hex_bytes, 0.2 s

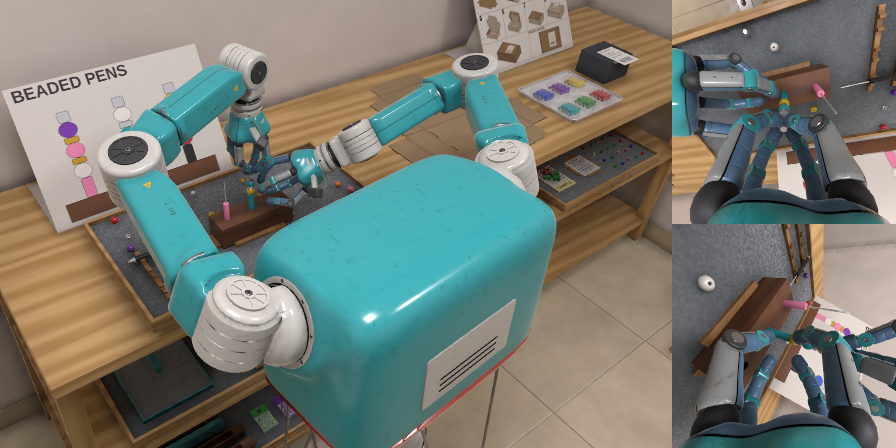R -95 809 1052, -84 53 -8, -44 -60 67, 31, tips 0 -22 123, 22 0 123, 0 22 123, -22 0 123. L -129 752 1050, 2 100 1, -37 1 -93, 7, tips 0 10 123, 10 0 123, 0 -11 123, -10 0 123. Base. Camera 930, 4 65 76, 100 -6 0

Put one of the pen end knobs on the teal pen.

800800800800800800C198008008008008008008008008008008008007FC8038007FD7FE80BFFF80080E80281C7FA8057FA7ED80D7E37FA80C800800800
